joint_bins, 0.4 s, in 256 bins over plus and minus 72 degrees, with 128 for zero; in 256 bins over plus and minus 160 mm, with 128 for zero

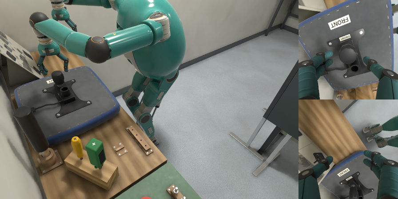R joints 86 63 -38 119 97 -112 -78, 418 -188 989, 0 0 -100, -89 46 0, 75, tips 0 -47 145, 12 46 147, -12 46 146. L joints 105 45 -67 87 -89 96 -130, 532 73 946, 0 0 -100, -96 26 0, 74, tips 0 46 146, 12 -45 146, -12 -46 147. Torso joints 426. Base. Camera 552 987 1523, -38 -63 -68, -87 49 4

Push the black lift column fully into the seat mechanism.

128 128 128 128 128 128 128 152 128 128 128 128 128 128 128 128 128 130 137 129 128 131 133 165 152 128 128 128 128 128 128 128 128 128 128 128 128 128
